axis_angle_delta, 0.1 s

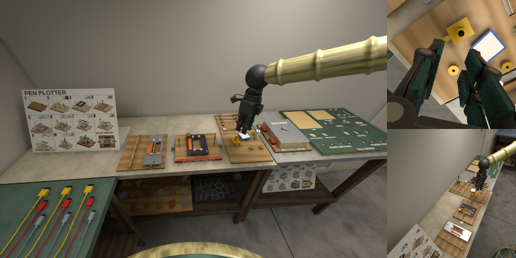R 657 -264 130, 1 0 -100, 67 -74 0, 30. Base. Head -3 39. Camera 136 -5 549, 78 -4 -63, -5 -100 0

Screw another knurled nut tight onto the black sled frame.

position: -1.2 -5.3 -1.2; rotation: -0.01 0.03 1.00 22.7
base: 0.0 0.0 0.0
